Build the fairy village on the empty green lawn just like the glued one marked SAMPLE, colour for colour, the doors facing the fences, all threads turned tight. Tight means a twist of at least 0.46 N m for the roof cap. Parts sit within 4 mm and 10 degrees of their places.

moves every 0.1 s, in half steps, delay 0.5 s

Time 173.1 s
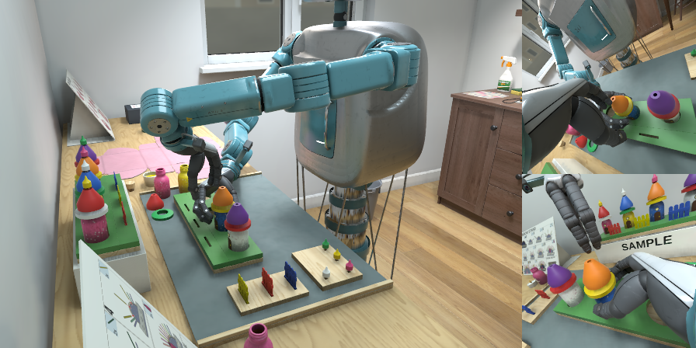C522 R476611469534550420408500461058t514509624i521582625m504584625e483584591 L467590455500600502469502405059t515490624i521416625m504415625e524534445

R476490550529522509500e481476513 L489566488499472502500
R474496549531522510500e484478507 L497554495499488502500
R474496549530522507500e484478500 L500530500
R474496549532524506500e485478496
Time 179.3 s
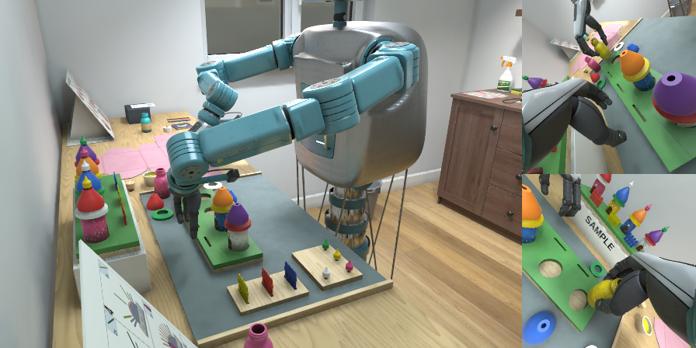C522 R455601510500600500425500433036t515521624i521572625m504573625e460548599 L460607447499600500539500408059t515490624i521416625m504415625e532540438

R529496451498424499500
R526516457498430499500
R520534467500448500500
R511544483500472500500
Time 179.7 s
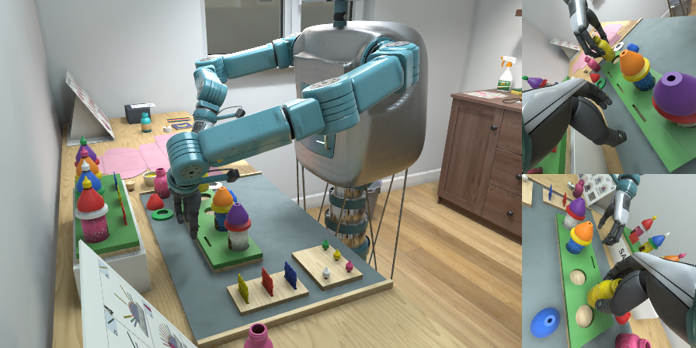C522 R462598500500600501473501404036t514521624i522571625m504573625e460544594 L460607447500600500539500408059t515490624i521416625m504415625e532540438

R504536495
R500518500
Rt504527493i499484496
R500500500
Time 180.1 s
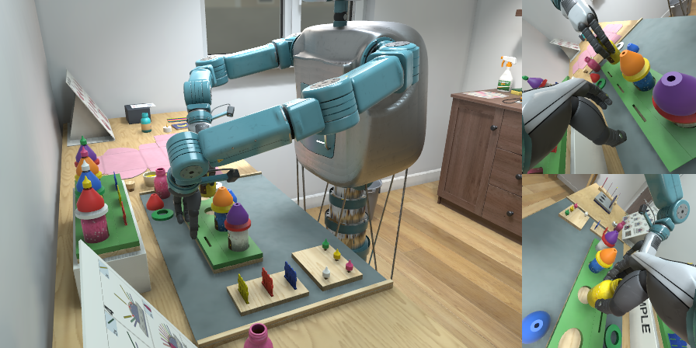C522 R468600490500600500524500403036t514521624i522571625m504573625e463547583 L460607447500600500539500408059t515490624i521416625m504415625e532540438

hold
R499500502500502500500
R500498500500518500500
R500494497500536500500e490480512
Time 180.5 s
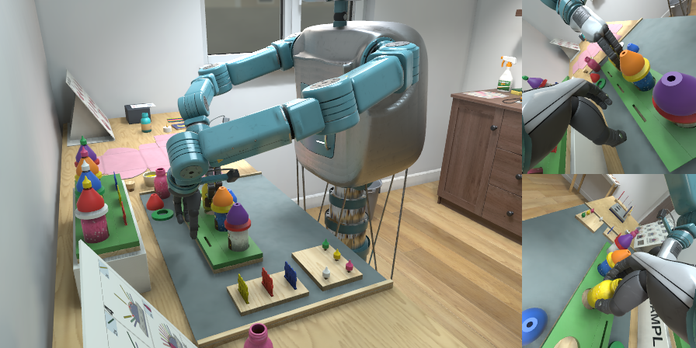C522 R469605489500600500531500405036t514521624i522571625m504573625e464550581 L460607447500600500539500408059t515490624i521416625m504415625e532540438

R500490497500552500500t502526493m501491498
R501490498500564500500
R504492498500570500500
R503490497498572499500i499484496
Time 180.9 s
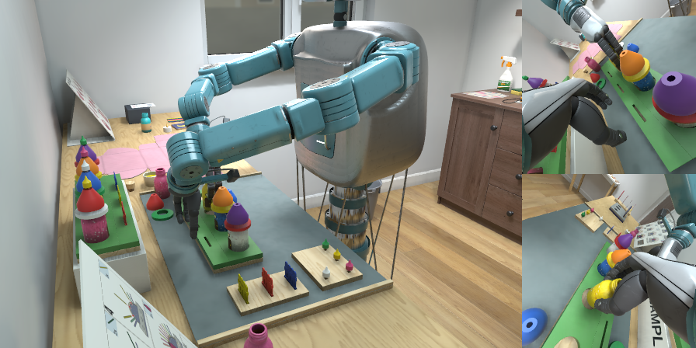C522 R468606489500600501529500404036t515521624i521571625m504573625e464550582 L460607447499600500539500408059t515490624i521416625m504415625e532540438

R501490496498574499500t503525493
R501490496498572499500
R500490497499568502500
R501496498500562500500
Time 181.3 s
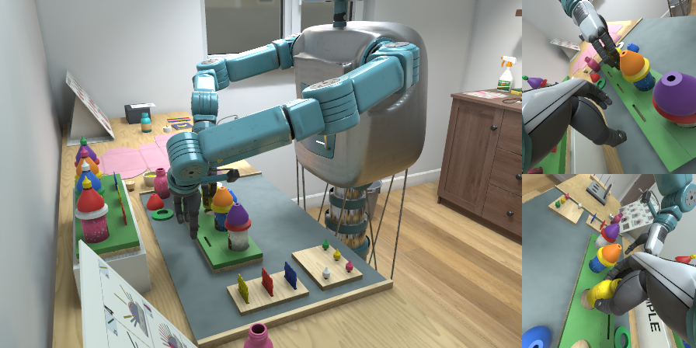C522 R469604488500600501491501400036t515521624i521571625m504573625e462546583 L460607447500600500539500408059t515490624i521416625m504415625e533540437

R501512498500542500500
R501528498500522500500e511512483
R500524500
hold
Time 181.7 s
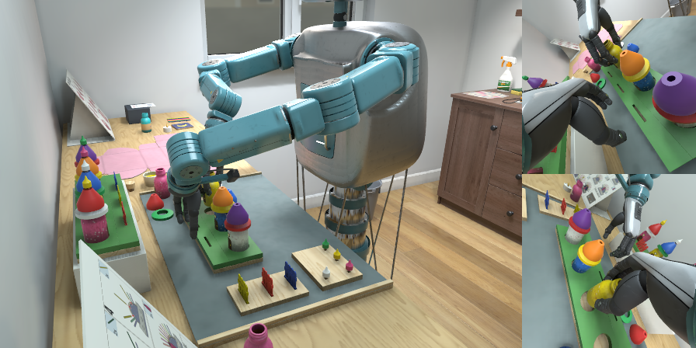C522 R469602488501600500443500418036t515521624i521572625m504573626e465548579 L460607447500600500539500408059t515490624i521416625m504415625e533540437

hold
hold
R502502501502500501500
R500506503
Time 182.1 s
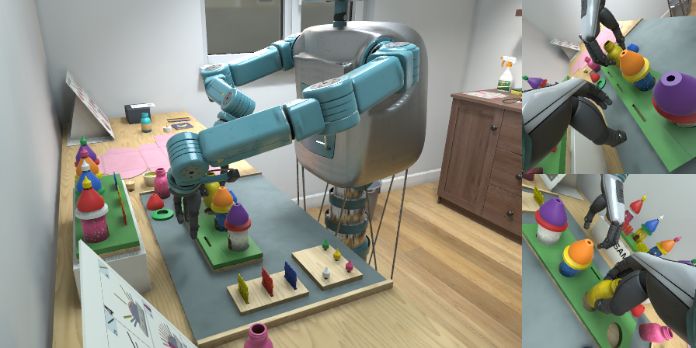C522 R469605488501600499423500436036t515521624i521572625m504573626e467550575 L460607447500600500539500408059t515490624i521416625m504415625e533540437

R500508503503500503500
R500508503
R502508501
R500506500
R500504500
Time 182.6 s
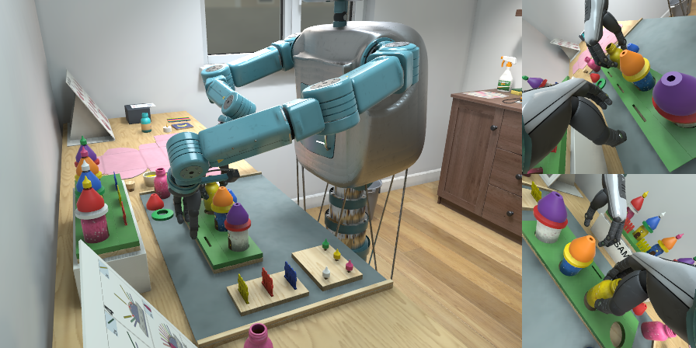C522 R469606488500600500423500436036t515521624i521572625m504573626e467551574 L460607447500600500539500408059t515490624i521416625m504415625e532540438

R500504500
R500506500
R500508500
R500508500
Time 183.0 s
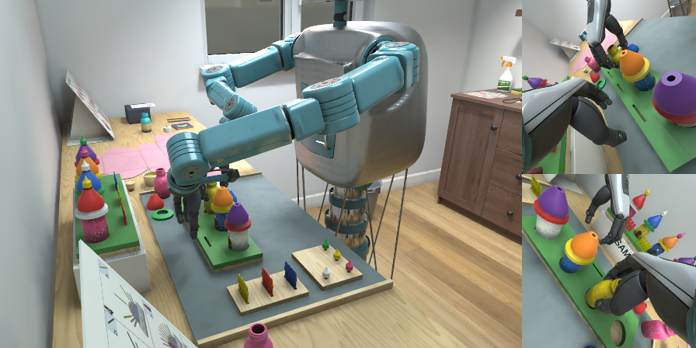C522 R469608488499600501423500436036t515521624i521572625m504573626e468551574 L460607447500600500539500408059t515490624i521416625m504415625e532540438

R500508500
R500508500
R500508500
R500506500
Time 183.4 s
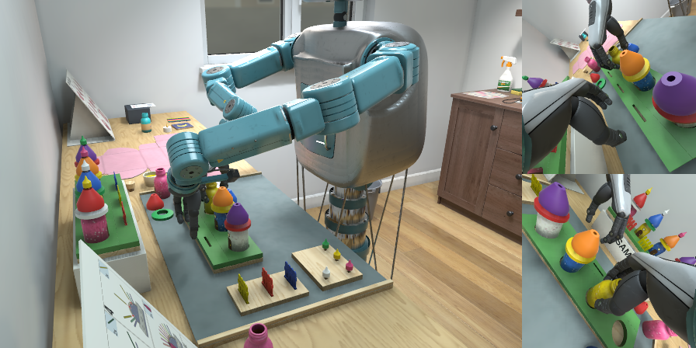C522 R469609488500600501423500436036t515521624i521572625m504573626e468552574 L460607447499600500539500408059t515490624i521416625m504415625e533540437

hold
hold
Rt501515497i499491498m500494498
R500500500t500501500i500499500m500499500
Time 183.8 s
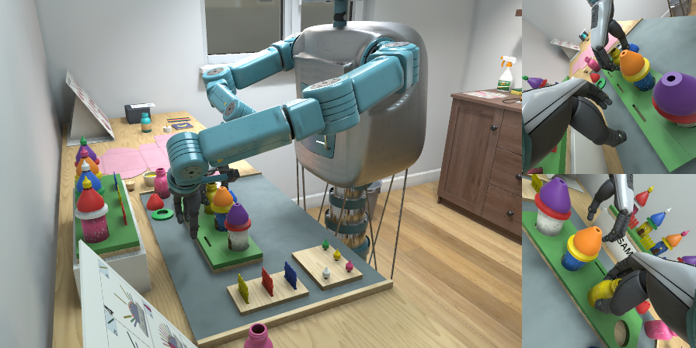C522 R469611488500600501423500436036t515521624i521572625m504573626e468553574 L460607447499600500539500408059t515490624i521416625m504415625e533540437

Rt500499500i500501500m500501500
Rt500499500i500502500m500502500
Rt500499500i500502500m500502500
R500498500t500498500i500502500m500503500
R500496500t500492500i500507500m500507500
R498488499t500490500i500511500m500510500
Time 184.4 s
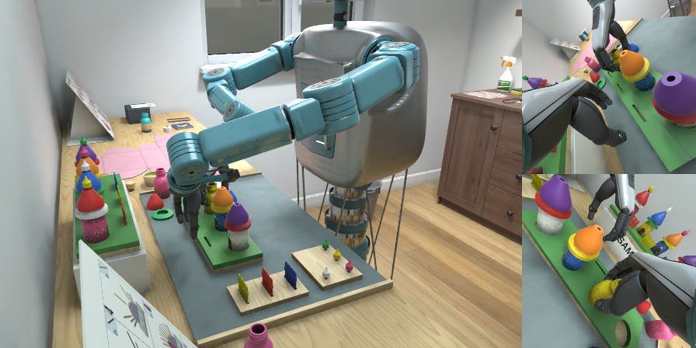C522 R469611488499600501423500436040t515518624i521573625m504574626e468553574 L460607447500600500539500408059t515490624i521416625m504415625e532540438

R499468502i500509500m500507500
R497448500
R489440501500494500500e485464508
R476446503498484499500e482462519
R459478508498474499500
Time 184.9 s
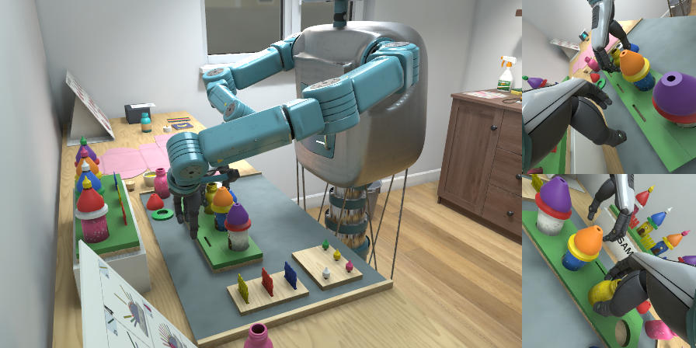C522 R469610488500600501423500436054t515512625i521581625m504582626e468553574 L460607447500600500539500408059t515490624i521416625m504415625e532540438

R445510509500468500500
R440528509500466500500
R440530509500464500500
R441530510498464499500
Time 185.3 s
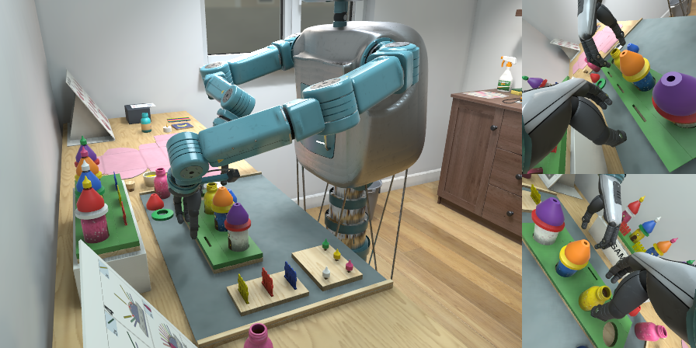C522 R467599488500600501427500432062t515508625i521585625m504585626e465546576 L460607447499600500539500408059t515490624i521416625m504415625e533540437

R441530510498464499500
R440530509500464500500
R440530509500464500500
R443526509500466500500
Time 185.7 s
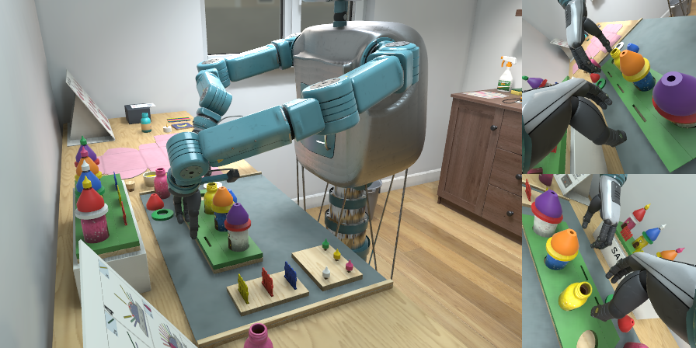C522 R455603490500600501445500416062t515508625i521585625m504585626e463547583 L460607447500600500539500408059t515490624i521416625m504415625e532540438

R448524508500468500500
R461520506499474502500
R472516505499482502500
R485508503500490500500
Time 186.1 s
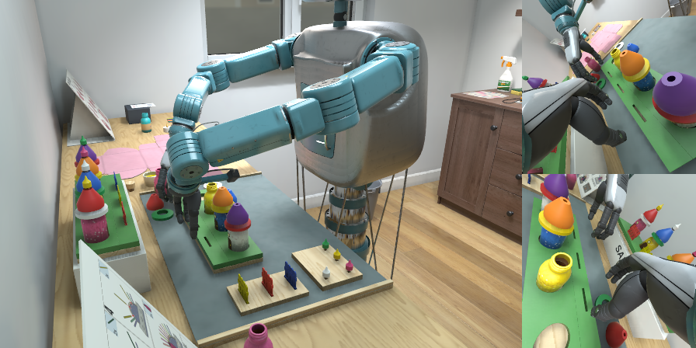C522 R443609492500600500468501405062t515508625i521585625m504585626e463549585 L460607447499600500539500408059t515490624i521416625m504415625e532540438

R494502500500496500500
hold
hold
Ri500501500m500499499
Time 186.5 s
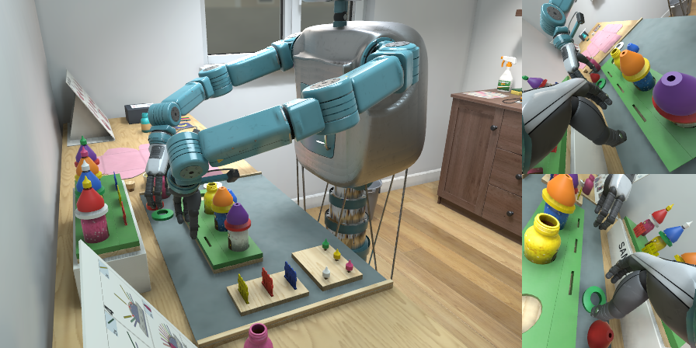C522 R434613494500600500486500401062t515508625i521585625m504585626e465552581 L460607447499600500539500408059t515490624i521416625m504415625e532540438

Rt500495501i498506501m500488496
Rt500488500i496513500m501469481
Rt501484499i495514499m502464463
Rt501485498i496513498m502474459
hold
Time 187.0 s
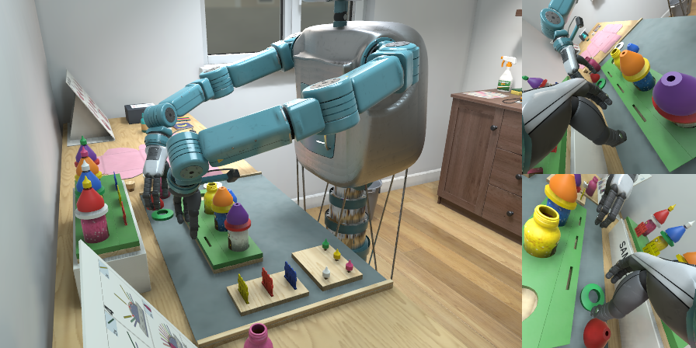C522 R433613494500600500488500401062t515508625i521585625m504585626e465552581 L460607447499600500539500408059t515490624i521416625m504415625e532540438

Ri499504499
Rm500499494
hold
R500502500t500510502i500495502m500500497
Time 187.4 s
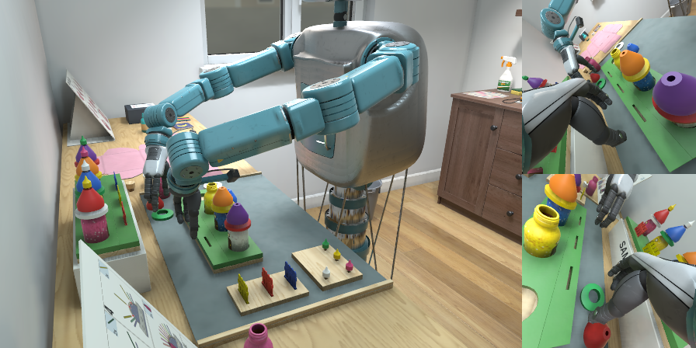C522 R433613494500600500488500401065t515494624i517600625m505549596e465552581 L460607447499600500539500408059t515490624i521416625m504415625e532540438

R500506500t500516502i500489502
R500512500t500515499i500489501
R500516500t500510495i500489498
R500518500t500504497i500491494
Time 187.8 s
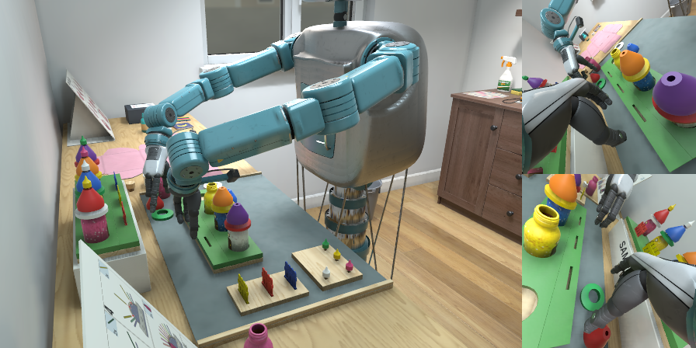C522 R433613494500600500488500401072t515488623i515606624m506543576e465552581 L460607447499600500539500408059t515490624i521416625m504415625e532540438

R501520498t500502495
R501520498t500504502i500495501m500500499
R500520500t499499500i499500498m499500500
R500520500t499500498i500500498m499500500
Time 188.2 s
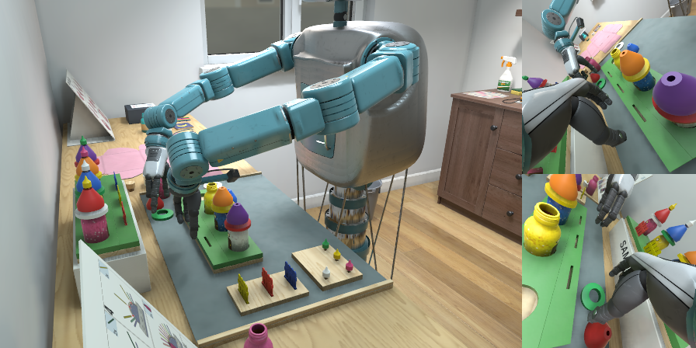C522 R433615494500600500488500401050t516504624i515594626m506544574e466553580 L460607447499600500539500408059t515490624i521416625m504415625e532540438

R500520500t498499497m500500501
R500520500t500500498m501500500
R500520500i500501500
R500516500
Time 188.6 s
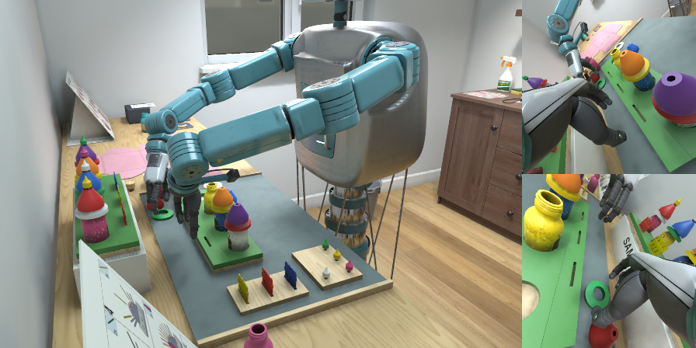C522 R433619494500600500488500401041t516508621i515585622m506544574e467556579 L460607447499600500539500408059t515490624i521416625m504415625e532540438

R500508500
hold
hold
R500514500t500502497i500497496
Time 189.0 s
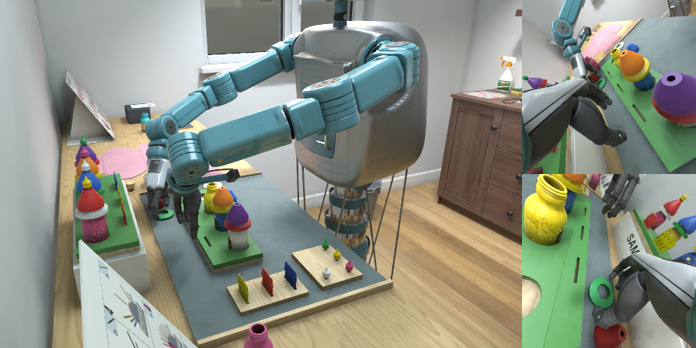C522 R433623494500600500488500401042t514507619i515586619m506544574e469558577 L460607447499600500539500408059t515490624i521416625m504415625e532540438

R500520500t500505492i500495492
R502520501t500506492i500495492
R501516498499500502500t500507493i500496493
Rt500503500i500499500
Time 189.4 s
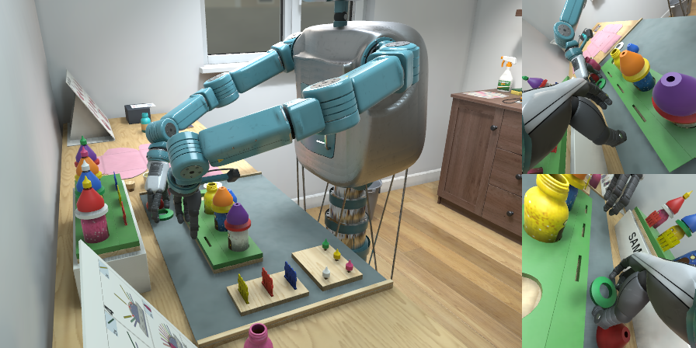C522 R433624494500600500488500401043t515507619i515586619m507544574e469558577 L460607447499600500539500408059t515490624i521416625m504415625e532540438

Rt500504502i500496502m500500498
R500502500t501506502i501493501m500500497
R500502500t501507501i501492500m500500497
R500500500t501508499i501493498m500500497
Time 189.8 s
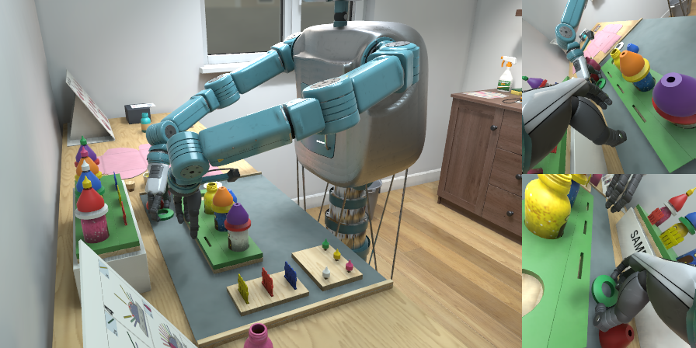C522 R433626494500600501488501401035t515512610i515581610m507544574e470559576 L460607447500600500539500408059t515490624i521416625m504415625e532540438

R502496501m500500497
R502488501t500506499i500496498m500500497
R500482503t500503500i500499500m500500497e489484509
R500462500e483474514
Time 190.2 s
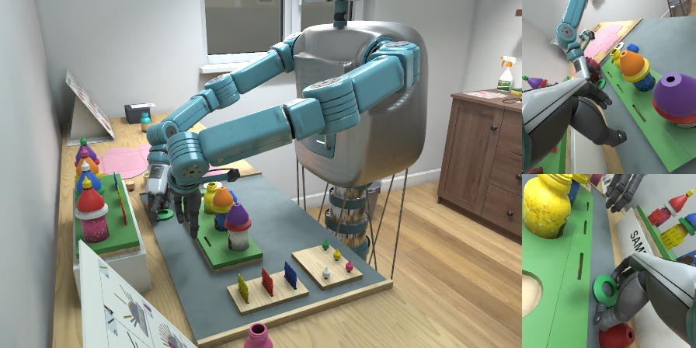C522 R433626493500600500488500401034t515512612i515579612m507544572e470559576 L460607447499600500539500408059t515490624i521416625m504415625e532540438

R506442500t500504499i500497499m500501498
R521428497i501496499m500501498
R542422494498500499500t500505499i501495499m500501498
R566430490i501494498m500500498
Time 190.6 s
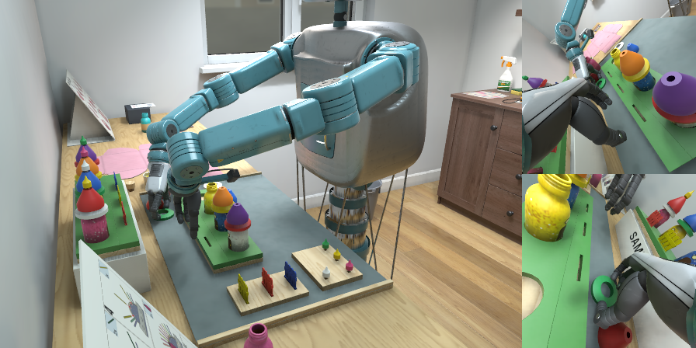C522 R433624494500600500488500401031t515515611i515578611m507544568e468557578 L460607447499600500539500408059t515490624i521416625m504415625e532540438

R582442491m500500498
R590452490500500497500e488466514
R591454488
R587458487i501495499m500500499
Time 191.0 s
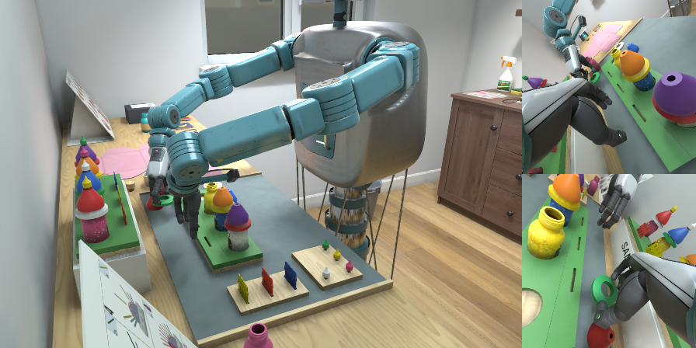C522 R438610493499600500488500401031t515515611i516578611m507545565e464550583 L460607447499600500539500408059t515490624i521416625m504415625e532540438

R578466488
R555492491
R529516496498498499500
R511520499
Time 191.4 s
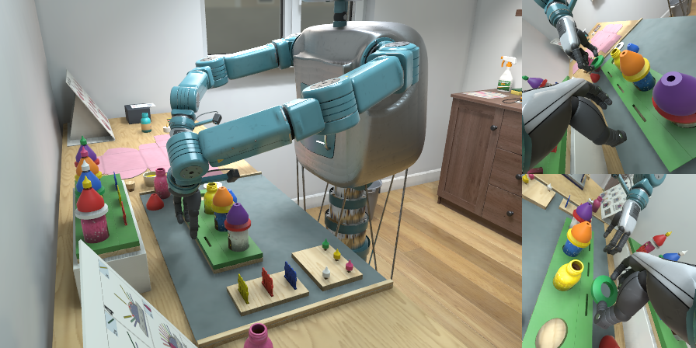C522 R455599491500600499487499401031t515515611i516578611m507545563e461543587 L460607447499600500539500408059t515490624i521416625m504415625e532540438

R503508500500500497500
hold
R500500500500500500500
hold
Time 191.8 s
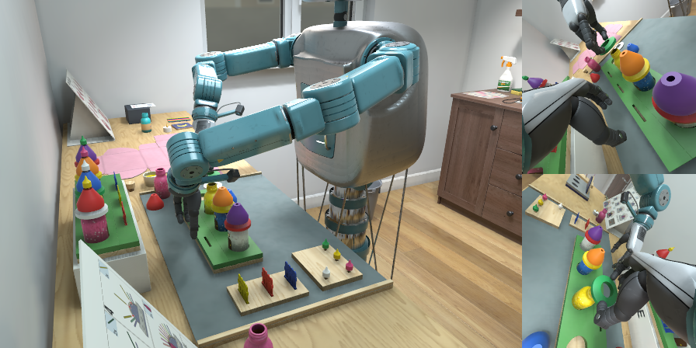C522 R467596489501600499488499401031t515515611i516578611m507545563e461542585 L460607447499600500539500408059t515490624i521416625m504415625e532540438

hold
R500502500
R500508500502500501500t501506499i500495499
R500512500504500501500
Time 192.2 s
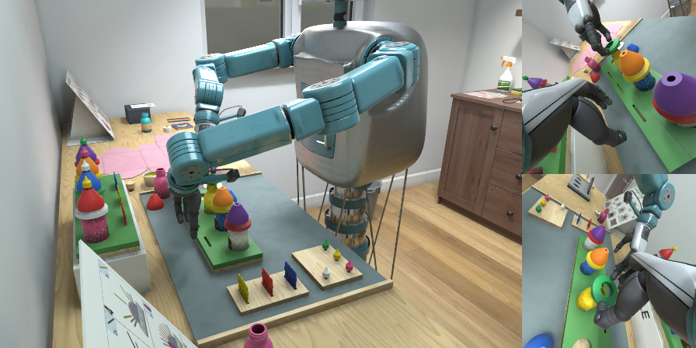C522 R468597489501600499488499401031t515515611i516578611m507545563e461543586 L460607447499600500539500408059t515490624i521416625m504415625e532540438

R500510500504500501500
R500508500
R500506500
R500506500
R500506500
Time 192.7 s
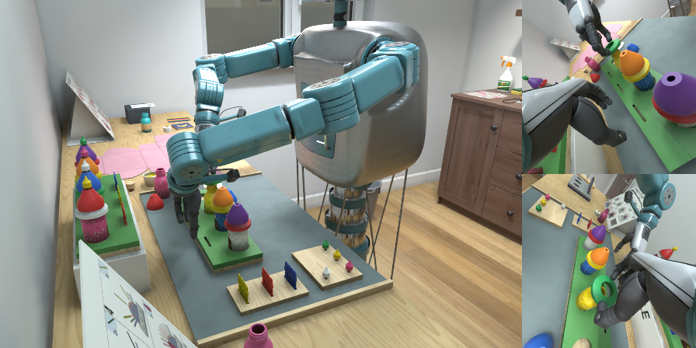C522 R468599489501600499488499401031t515515611i516578611m507545563e461543585 L460607447499600500539500408059t515490624i521416625m504415625e532540438

R500506500
R500506500
R500508500
R500508500
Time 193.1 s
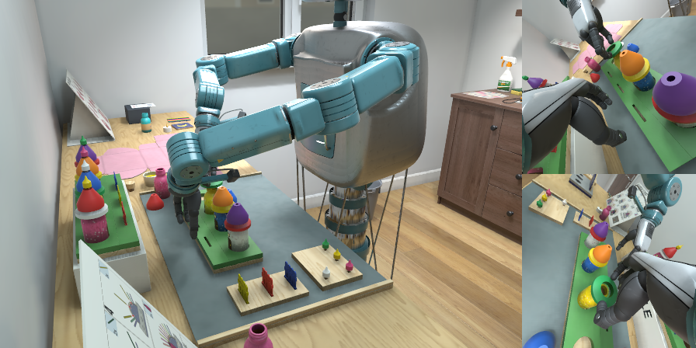C522 R468600489501600501488501401031t515515611i515578611m507545563e462544584 L460607447499600500539500408059t515490624i521416625m504415625e532540438

R500510500
R500510500
R500510500
R500508500
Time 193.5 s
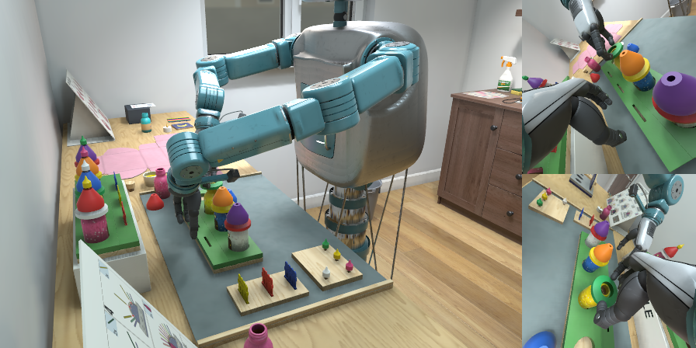C522 R468601489501600501488501401031t515515611i515578611m507545563e462545584 L460607447499600500539500408059t515490624i521416625m504415625e532540438

R500508500
R500510500
R500510500
R500508500
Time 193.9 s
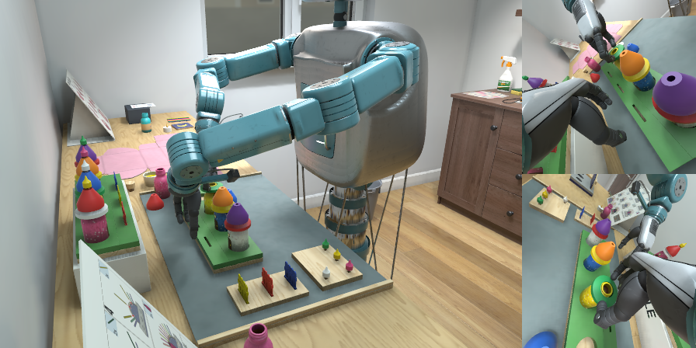C522 R468604489501600501488501401031t515515611i515578611m507545563e462546584 L460607447499600500539500408059t515490624i521416625m504415625e532540438

hold
hold
R500502500t501504499i501497499
R500500500t500501500i500499500
